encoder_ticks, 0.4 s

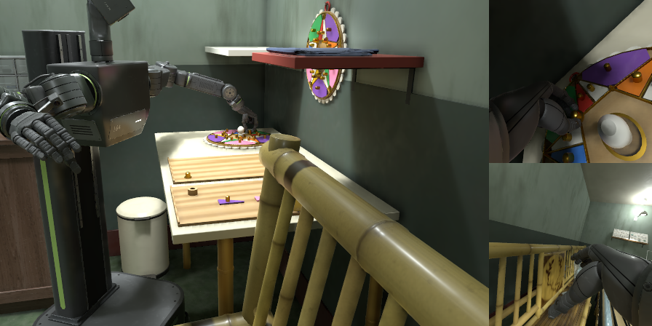R joints 114 125 -96 122 53 -37 61, 390 -575 259, 72 1 -69, 53 -65 54, 81, tips 13 -10 103, 18 89 104, 3 90 105, -11 90 102, -24 88 86. L joints 85 111 -103 82 93 -36 2, 306 711 37, 0 0 -100, -86 -52 0, 12, tips 12 -26 105, 20 -51 105, 5 -50 105, -9 -35 51, -18 -33 47. Torso joints 576. Base. Camera 815 -1084 437, -27 92 -29, 96 29 1
3347,3472,955,3432,2646,1622,2740,81,13,-10,103,18,89,104,3,90,105,-11,90,102,-24,88,86,3015,3308,880,2978,3109,1638,2070,12,12,-26,105,20,-51,105,5,-50,105,-9,-35,51,-18,-33,47,576,0,0,2048

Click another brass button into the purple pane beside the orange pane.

3347,3472,955,3432,2646,1622,2740,81,13,-10,103,18,89,104,3,90,105,-11,90,102,-24,88,86,3014,3311,893,2981,3106,1625,2070,27,12,-16,105,20,-61,105,5,-60,105,-9,-35,52,-18,-33,48,576,0,0,2048
